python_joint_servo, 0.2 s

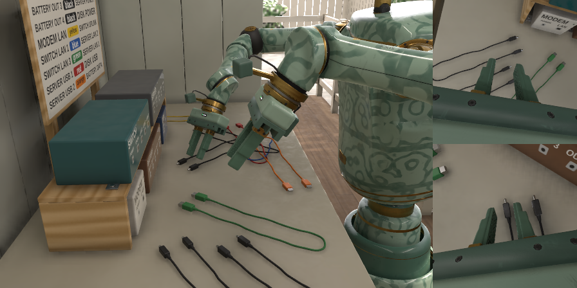R joints 100 26 -106 99 -128 51 -155, 567 -8 866, 38 43 -82, 74 -68 -1, 28. L joints 22 96 1 127 104 -82 64, 476 404 1041, 57 1 -82, 1 -100 -1, 30. Torso joints 257. Base. Camera 508 1023 1324, 0 -92 -39, -100 1 -2
right.servo_j([1.738, 0.457, -1.846, 1.729, -2.241, 0.886, -2.714])
right.gripper.move(0.028)
left.servo_j([0.392, 1.683, 0.022, 2.217, 1.812, -1.424, 1.111])
left.gripper.move(0.030)
torso.move(0.257)
base.move(0.000, 0.000, 0.000)

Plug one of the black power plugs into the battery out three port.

right.servo_j([1.721, 0.458, -1.850, 1.718, -2.252, 0.870, -2.711])
left.servo_j([0.394, 1.682, 0.020, 2.217, 1.812, -1.425, 1.111])
